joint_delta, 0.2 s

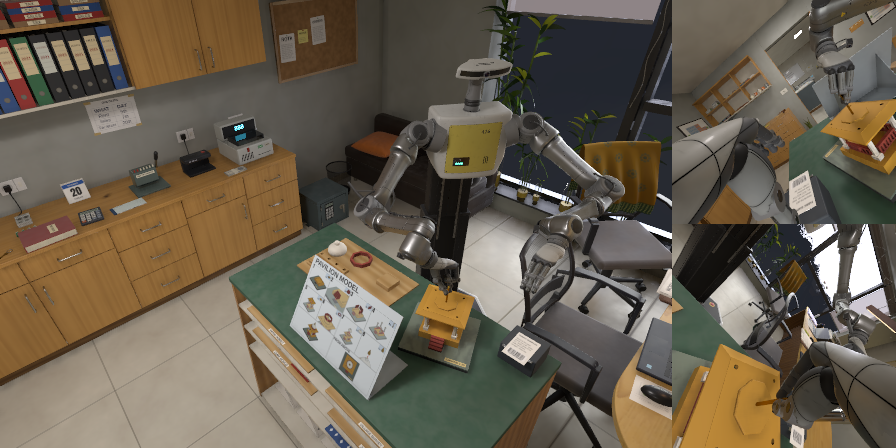R joints 40 42 -21 89 93 -89 -92, 665 -237 204, 33 21 -92, -51 86 1, 0, tips 17 41 134, 18 58 135, 7 47 72, -11 42 66. L joints 49 44 -61 105 32 -32 36, 697 29 232, 28 -31 -91, -62 67 -42, 104, tips 9 10 133, 25 -112 135, 6 -113 135, -11 -113 131. Torso joints 914. Base. Camera 1665 -641 1183, -83 3 -56, 7 100 -5

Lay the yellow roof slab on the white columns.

R501496500484508494481500t501512496i502489496m500500500r500500500 L499500500500500500500500t500500500i500500500m500500500 B500500500
